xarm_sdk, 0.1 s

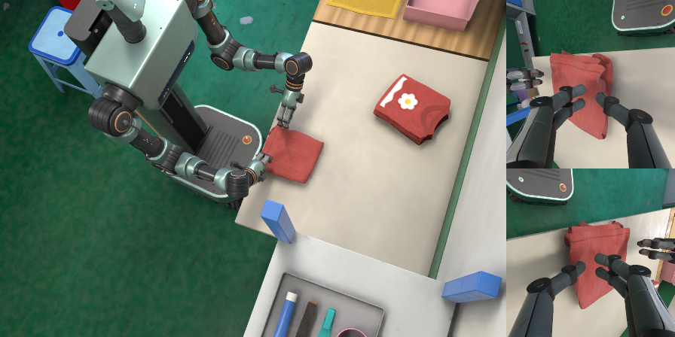R 450 -92 80, -1 59 -81, -2 81 59, 13, tips 0 -16 145, 12 14 146, -12 14 146. L 448 78 80, 1 -59 -81, -2 81 -59, 14, tips 0 16 146, 12 -15 147, -12 -15 147. Base. Camera 886 -453 1695, -27 19 -94, 88 45 -16
right.set_servo_cartesian([450.1, -92.0, 79.8, 144.1, -0.2, -178.8])
right.set_gripper_position(86)
right.move_thumb(0.0, -15.9, 144.5)
right.move_index(11.5, 13.9, 146.0)
right.move_middle(-11.5, 14.2, 146.3)
left.set_servo_cartesian([448.1, 78.3, 79.8, -143.8, -0.2, -178.9])
left.set_gripper_position(93)
left.move_thumb(0.0, 15.8, 145.6)
left.move_index(11.5, -15.0, 146.5)
left.move_middle(-11.5, -15.2, 146.6)
base.move(0.0, 0.0, 0.0)

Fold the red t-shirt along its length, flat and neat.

right.set_servo_cartesian([450.1, -92.0, 80.6, 144.1, -0.1, -178.8])
right.set_gripper_position(98)
right.move_thumb(0.0, -16.4, 145.7)
right.move_index(11.5, 15.3, 146.8)
right.move_middle(-11.5, 15.5, 146.9)
left.set_servo_cartesian([447.6, 78.4, 80.0, -143.7, -0.2, -178.9])
left.set_gripper_position(92)
left.move_thumb(0.0, 16.6, 145.6)
left.move_index(11.5, -15.7, 146.5)
left.move_middle(-11.5, -15.9, 146.6)
